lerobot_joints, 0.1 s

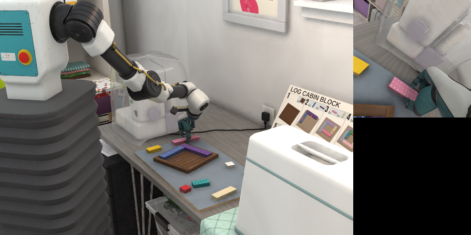R joints 31 18 43 52 -59 -71, 524 -327 28, 0 0 -100, 74 67 0, 14, tips 15 27 124, 15 67 125, 6 43 72, -10 40 64, -21 39 58. Torso joints 448. Base. Camera -1312 -894 841, 89 29 -35, 29 -95 -5
{"j1.pos": 31.3, "j2.pos": 18.3, "j3.pos": 42.9, "j4.pos": 52.0, "j5.pos": -58.7, "j6.pos": -70.6, "grip.pos": 14, "thumb_x.pos": 15.1, "thumb_y.pos": 26.7, "thumb_z.pos": 123.9, "index_x.pos": 15.4, "index_y.pos": 67.4, "index_z.pos": 125.2, "middle_x.pos": 6.1, "middle_y.pos": 43.3, "middle_z.pos": 72.4, "ring_x.pos": -9.7, "ring_y.pos": 40.1, "ring_z.pos": 64.1, "little_x.pos": -21.2, "little_y.pos": 39.1, "little_z.pos": 58.0, "t1.pos": 447.7, "forward.pos": 0.0, "left.pos": 0.0, "turn_left.pos": 0.0}

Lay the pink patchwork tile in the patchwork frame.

{"j1.pos": 30.9, "j2.pos": 18.4, "j3.pos": 43.9, "j4.pos": 51.8, "j5.pos": -59.0, "j6.pos": -70.0, "grip.pos": 0, "thumb_x.pos": 15.8, "thumb_y.pos": 36.4, "thumb_z.pos": 121.1, "index_x.pos": 16.2, "index_y.pos": 58.3, "index_z.pos": 122.5, "middle_x.pos": 6.1, "middle_y.pos": 43.3, "middle_z.pos": 69.5, "ring_x.pos": -9.7, "ring_y.pos": 40.1, "ring_z.pos": 61.3, "little_x.pos": -20.3, "little_y.pos": 39.1, "little_z.pos": 55.6, "t1.pos": 447.7, "forward.pos": 0.0, "left.pos": 0.0, "turn_left.pos": 0.0}
